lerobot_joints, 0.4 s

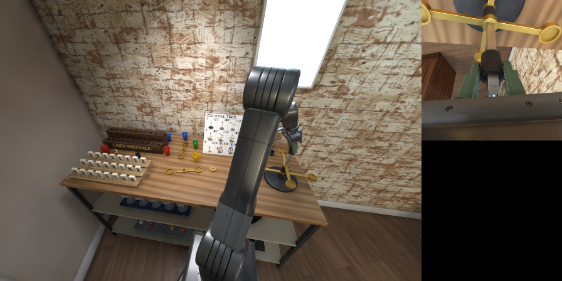R joints 20 34 78 -24 58 71, 548 -325 1027, 6 -40 -92, 98 17 -1, 32. Torso joints 429. Base. Head 9 36. Camera -81 13 1487, 80 12 -58, 15 -99 0
{"j1.pos": 20.2, "j2.pos": 34.4, "j3.pos": 78.4, "j4.pos": -24.4, "j5.pos": 57.6, "j6.pos": 71.2, "grip.pos": 29, "t1.pos": 429.1, "forward.pos": 0.0, "left.pos": 0.0, "turn_left.pos": 0.0, "pan.pos": 8.5, "tilt.pos": 35.5}

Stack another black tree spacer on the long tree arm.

{"j1.pos": 16.9, "j2.pos": 34.0, "j3.pos": 91.4, "j4.pos": -52.4, "j5.pos": 47.4, "j6.pos": 97.6, "grip.pos": 24, "t1.pos": 429.1, "forward.pos": -0.1, "left.pos": 0.0, "turn_left.pos": 0.0, "pan.pos": 8.5, "tilt.pos": 35.5}
